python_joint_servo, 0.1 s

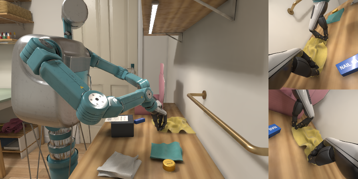R joints 58 21 -66 86 34 -58 29, 563 -34 15, 2 1 -100, 85 53 2, 0, tips 14 44 125, 22 51 126, 5 48 124. L joints 69 38 -83 93 47 -45 30, 555 117 16, 2 -1 -100, -82 58 -2, 0, tips 15 -37 126, 22 -50 125, 4 -50 126. Torso joints 260. Base. Camera 481 -845 378, -6 98 -19, 100 6 0
right.servo_j([1.012, 0.360, -1.154, 1.501, 0.589, -1.016, 0.500])
right.gripper.move(0.000)
right.move_thumb(0.014, 0.044, 0.125)
right.move_index(0.022, 0.051, 0.126)
right.move_middle(0.005, 0.048, 0.124)
left.servo_j([1.201, 0.656, -1.441, 1.623, 0.817, -0.790, 0.519])
left.gripper.move(0.000)
left.move_thumb(0.015, -0.037, 0.126)
left.move_index(0.022, -0.050, 0.125)
left.move_middle(0.004, -0.050, 0.126)
torso.move(0.260)
base.move(0.000, 0.000, 0.000)

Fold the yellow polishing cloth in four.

right.servo_j([1.015, 0.368, -1.151, 1.517, 0.594, -1.028, 0.502])
right.move_thumb(0.016, 0.054, 0.122)
right.move_index(0.021, 0.043, 0.123)
right.move_middle(0.005, 0.047, 0.123)
left.servo_j([1.204, 0.660, -1.439, 1.636, 0.817, -0.801, 0.525])
left.move_thumb(0.016, -0.052, 0.121)
left.move_index(0.021, -0.042, 0.123)
left.move_middle(0.004, -0.044, 0.124)
